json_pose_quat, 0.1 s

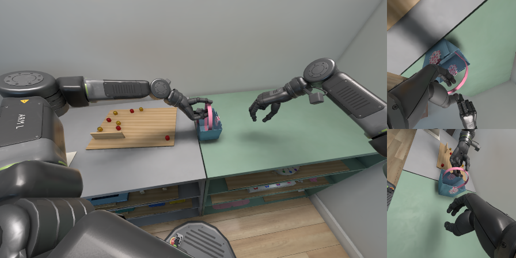R 570 -72 141, 0 0 -100, -2 100 0, 22, tips 15 28 125, 24 65 125, 6 65 125, -10 40 66, -21 39 60. L 542 142 166, 50 -87 0, 5 4 100, 26, tips 15 -26 124, 23 -67 126, 6 -67 125, -10 -40 66, -22 -39 60. Base. Head 22 44. Camera 95 32 509, 63 27 -73, 37 -93 -2
{"right": {"position": [0.570, -0.072, 0.141], "rotation": [0.001, -0.010, 1.000, 0.000], "gripper": 0.022, "thumb": [0.015, 0.028, 0.125], "index": [0.024, 0.065, 0.125], "middle": [0.006, 0.065, 0.125], "ring": [-0.010, 0.040, 0.066], "little": [-0.021, 0.039, 0.060]}, "left": {"position": [0.542, 0.142, 0.166], "rotation": [0.690, 0.676, 0.204, 0.161], "gripper": 0.026, "thumb": [0.015, -0.026, 0.124], "index": [0.023, -0.067, 0.126], "middle": [0.006, -0.067, 0.125], "ring": [-0.010, -0.040, 0.066], "little": [-0.022, -0.039, 0.060]}, "base": [0.000, 0.000, 0.000], "head": [0.378, 0.764]}

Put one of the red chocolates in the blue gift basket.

{"right": {"rotation": [0.001, -0.010, 1.000, 0.001], "thumb": [0.015, 0.029, 0.125], "ring": [-0.010, 0.040, 0.065], "little": [-0.022, 0.039, 0.059]}, "left": {"position": [0.530, 0.161, 0.168], "index": [0.024, -0.067, 0.126], "middle": [0.006, -0.066, 0.125], "ring": [-0.010, -0.040, 0.065], "little": [-0.021, -0.039, 0.060]}}
